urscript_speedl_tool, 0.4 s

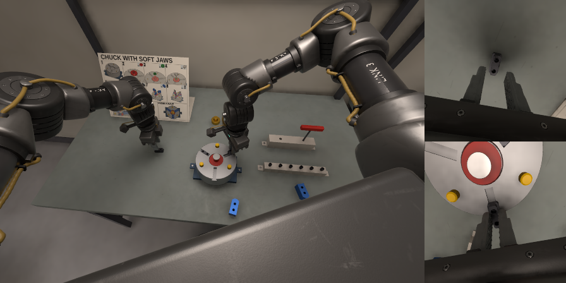R 82 579 362, 3 100 2, -41 0 91, 12. L -243 632 420, 0 100 0, 0 0 100, 31. Base. Head -17 56. Camera 1510, 0 83 57, 100 0 0

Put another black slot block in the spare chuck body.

speedl(in_tool([0.026, 0.000, 0.010, 0.00, 0.00, 0.00]), a=5) # right
rq_move(193) # right
speedl(in_tool([0.000, 0.000, 0.000, 0.00, 0.00, 0.00]), a=5) # left
rq_move(184) # left
set_base([0.000, 0.000, 0.000])
set_head([0.00, 0.00])
